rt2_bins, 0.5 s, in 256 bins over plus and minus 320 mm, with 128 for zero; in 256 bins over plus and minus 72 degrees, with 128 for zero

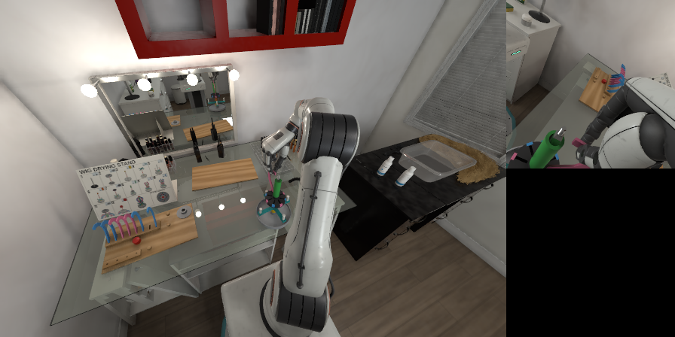R 519 -155 321, -10 8 -99, -6 99 8, 0, tips 24 57 176, 25 77 178, 9 64 89, -14 61 79, -31 60 72. Base. Camera 19 127 873, 68 -25 -69, -34 -94 0

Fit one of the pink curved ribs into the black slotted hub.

0 128 128 126 128 128 128 254 128 128 128 128 128 128 128 128 128 128 128 128 128 128 128 128 128 128
